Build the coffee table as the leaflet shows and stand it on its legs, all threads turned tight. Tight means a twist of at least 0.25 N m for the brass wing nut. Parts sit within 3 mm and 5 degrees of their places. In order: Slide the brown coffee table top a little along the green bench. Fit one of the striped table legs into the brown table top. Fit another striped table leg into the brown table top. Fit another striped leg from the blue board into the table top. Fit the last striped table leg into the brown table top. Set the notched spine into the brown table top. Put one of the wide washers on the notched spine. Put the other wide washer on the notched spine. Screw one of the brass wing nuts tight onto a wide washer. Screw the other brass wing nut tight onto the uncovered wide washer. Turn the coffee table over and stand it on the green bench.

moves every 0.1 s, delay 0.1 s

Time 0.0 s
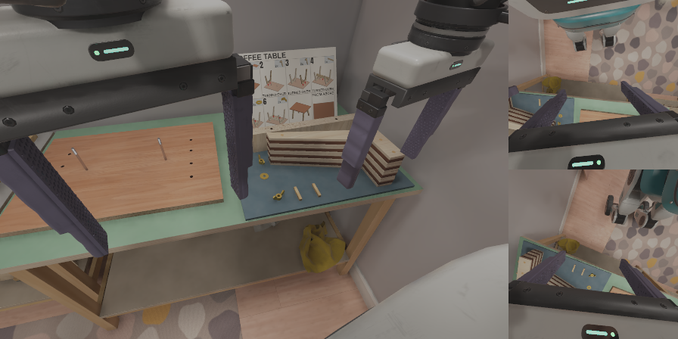C544 R547560318500600500412500453128e617510295 L479547286500600500412500453128e413493253 E472544

hold
R500497500 L500497500
R500490500e500491500 L500490500e500491500
R500482500e500482500 L500482500e500482500
R500477500e500477500 L500477500e500477500
R500476500e500477500 L500477500e501477500
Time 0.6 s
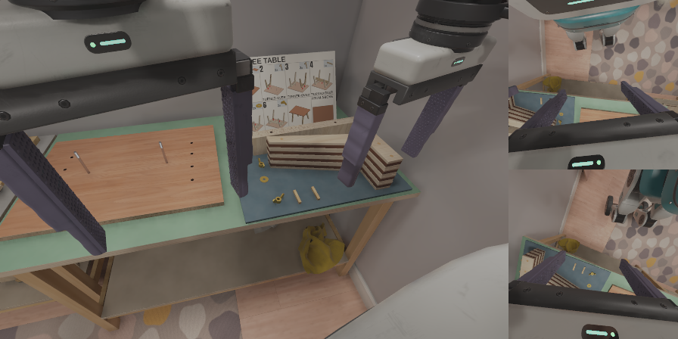C544 R547559318500600500412500453128e616510294 L479546287500600500412500453128e413494253 E472544

R500478500e500478500 L500478500e500478500
R500485500e501482501 L500484500e499481501
R500493500 L500493500
hold
hold
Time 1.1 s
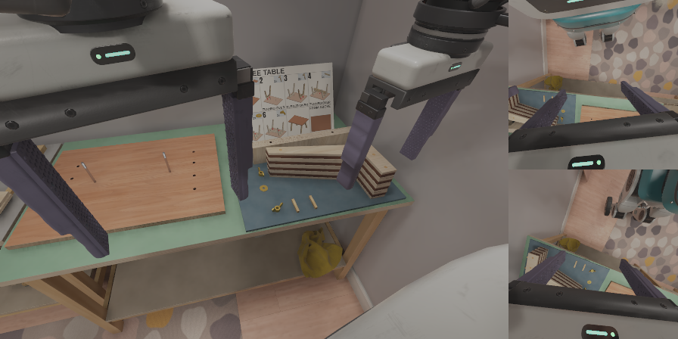C544 R547561318500600500412500453128e617510295 L479548287500600500412500453128e413493253 E472544

hold
hold
hold
B501500508
B502500522
B504500538
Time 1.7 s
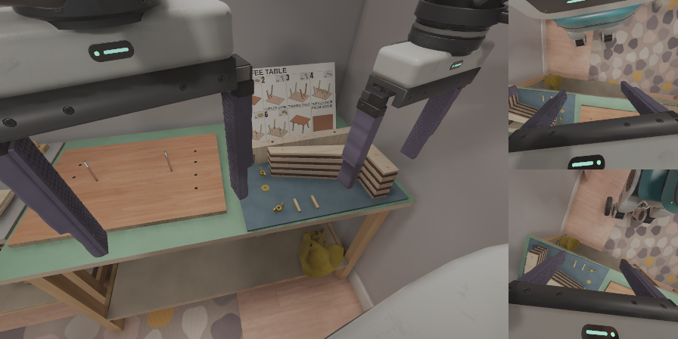C544 R547560318500600500412500453128e617510294 L479547287500600500412500453128e413493254 E472544

R498500500 B506500552
L499500500 B507500562
R499500501 B507501567
B507501567
B506501563
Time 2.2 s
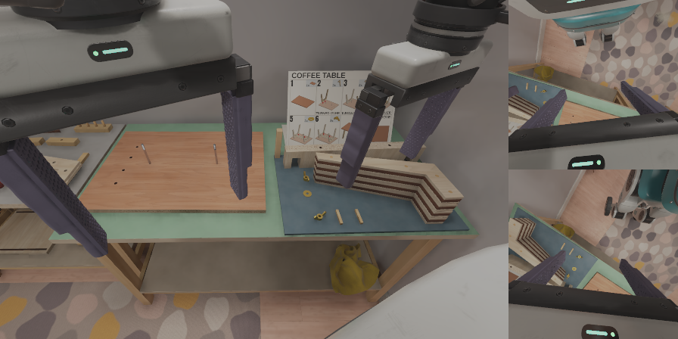C544 R547560318500600500412500453128e619509291 L479547286500600500412500453128e414493255 E472544

B505500554
B504500542
R501500499 B503500526
B502500510
R501500499 L501500500 B507500501
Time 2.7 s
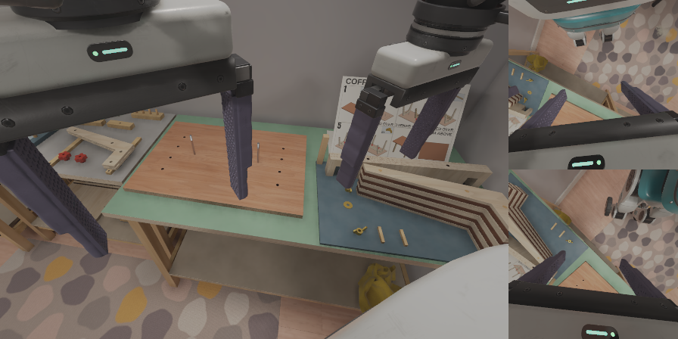C544 R547560318501600500412501453128e617509294 L479547286500600500412500453128e414493253 E472544

B519500499
B532500500
B544500500
B552500500
R500500501 B559500500
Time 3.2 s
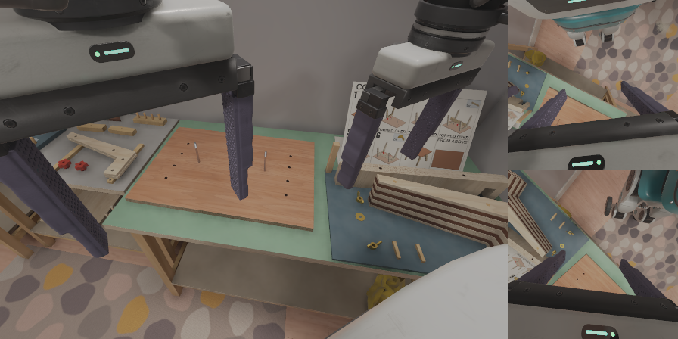C544 R547560318500600500412500453128e618510292 L479547287500600500412500453128e415493251 E472544

B562500500
B563500500
B561500501
B557500501
B550500500
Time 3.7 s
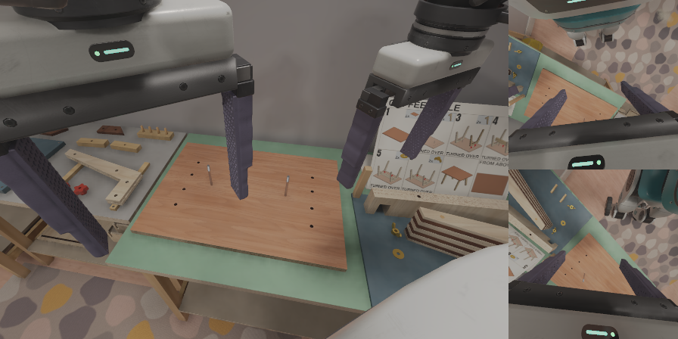C544 R547560318500600500412500453128e618510292 L479547287500600500412500453128e415493250 E472544

B540500500
B529500500
B516500500
L501499498 B505500498
B500500492
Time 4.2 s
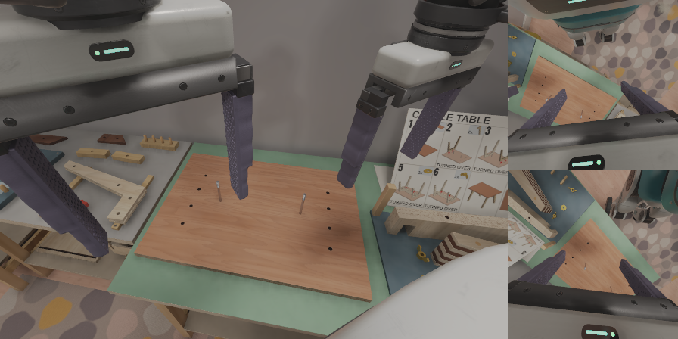C544 R547560318500600500412500453128e617509294 L480548286500600500412500453128e414493252 E472544

B501500481
B503500468
R501501501 B505500457
L501500501 B506500448
B507500440
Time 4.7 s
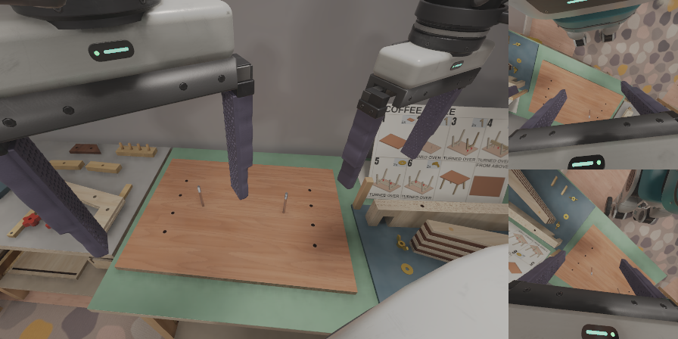C544 R548560318500600500412500453128e615510296 L480547287500600500412500453128e413493251 E472544

B508499433
B508499428
R501500500 B508499424
B508500422
B508500422
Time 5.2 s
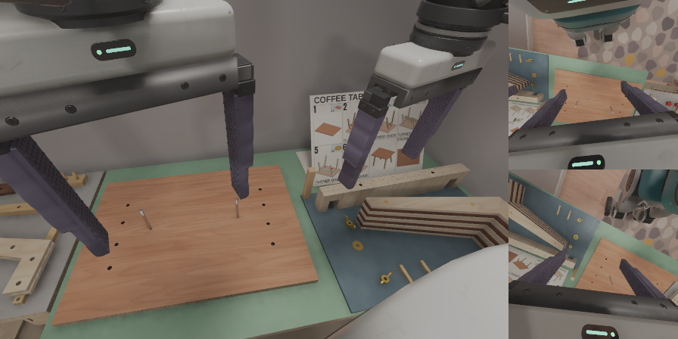C544 R548560318500600500412500453128e615510297 L480547287500600500412500453128e413493250 E472544

L500500500 B508500425
B508499429
B507499434
B506499441
B505500449
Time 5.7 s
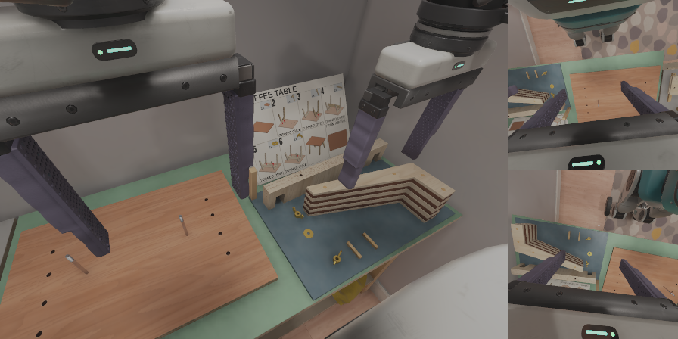C544 R548560318500600500412500453128e615511297 L480547287500600500412500453128e413493251 E472544

R499500500 B504500459
B503500470
L499500499 B502500481
R499499500
hold
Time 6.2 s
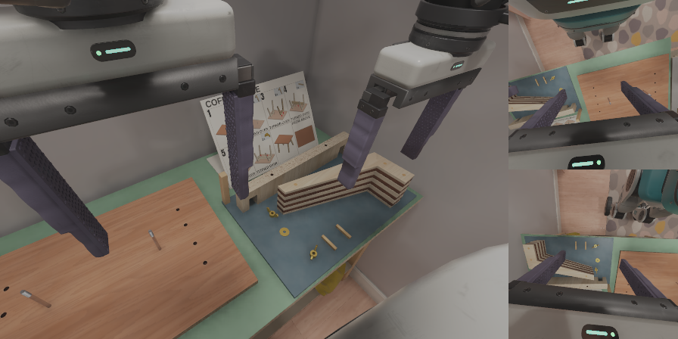C544 R547560318500600500412500453128e616510295 L480547286500600500412500453128e413493253 E472544

hold
hold
hold
E509502
E533507
E564514
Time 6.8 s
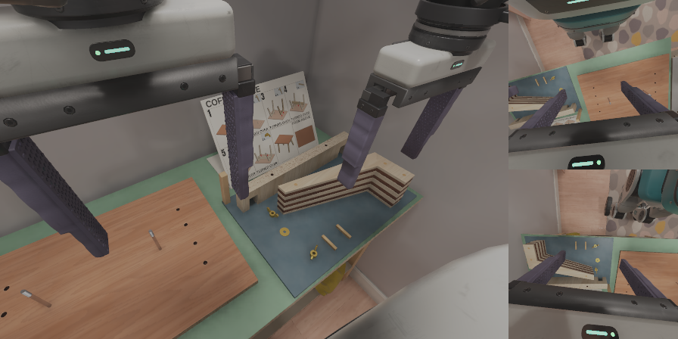C544 R548560318500600500411500454128e617510294 L480547287500600500412500453128e413493254 E473544

E588520
E594521
E577517
hold
hold
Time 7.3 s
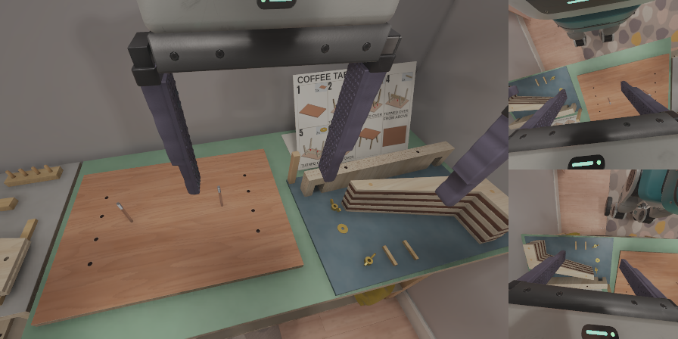C549 R578558293500600500400500492128e632508244 L503546291500600500400500492128e429491287 E496549

hold
hold
hold
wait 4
R501501501501501501500
R503502503501503501500
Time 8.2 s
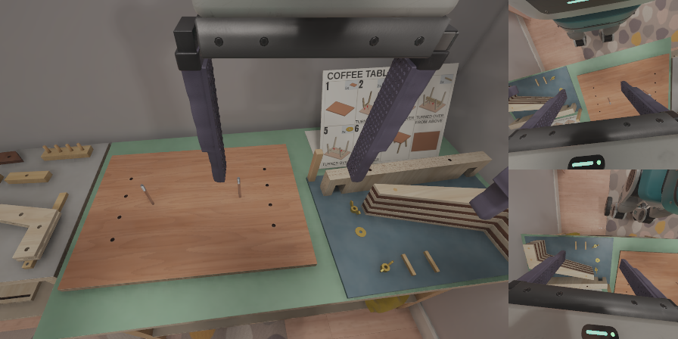C550 R582558287500600500400500499128e633508234 L508545291500600500400500499128e434491292 E500550

R504504504501504502500e502505496
R504505504502504503500e502507494
R504506505502504503500e504510493
R505507506502505503500e503511496
R504508508503506504500e504514494
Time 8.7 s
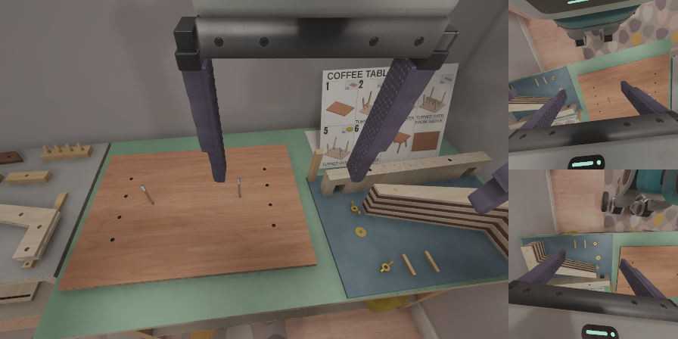C550 R584560289496600503400496506128e634512232 L508545291500600500400500499128e434491292 E500550

R503509509503506505500e504516495
R503511510503506505500e504518496
R501513511503506505500e504520498
R498513513503505505500e504522501
R495514514503505506500e502521505
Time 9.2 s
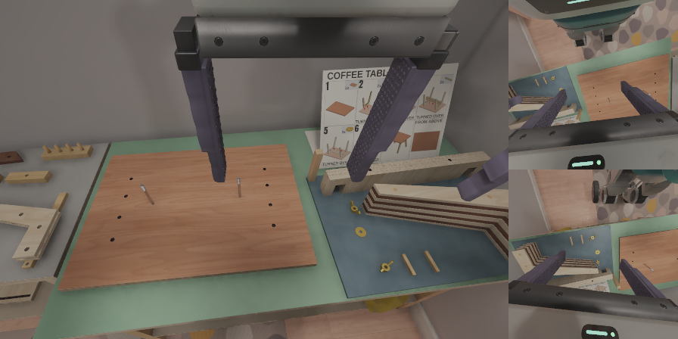C550 R586566294487599509402486517128e636521230 L508545291500600500400500499128e433491292 E500550

R493515516503504506500e502523507
R490515517504503505500e501523509
R486515518504501505500e500525514
R482514519503500505500e499523519
R479512521503499504500e498515520
